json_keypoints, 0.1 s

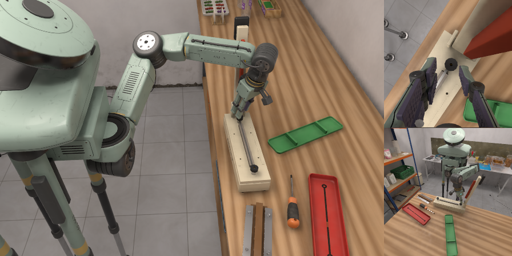R 643 246 132, -16 23 -96, 82 57 0, 34. Base. Camera 438 -662 889, 2 73 -68, 100 -4 -1
{"arm": {"points": [661.8, 218.2, 246.9, 620.7, 230.4, 131.6, 665.4, 261.2, 131.7]}, "base": [0.0, 0.0, 0.000]}

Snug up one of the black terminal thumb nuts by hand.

{"arm": {"points": [662.2, 218.6, 241.0, 621.1, 230.9, 125.7, 665.9, 261.6, 125.8]}}
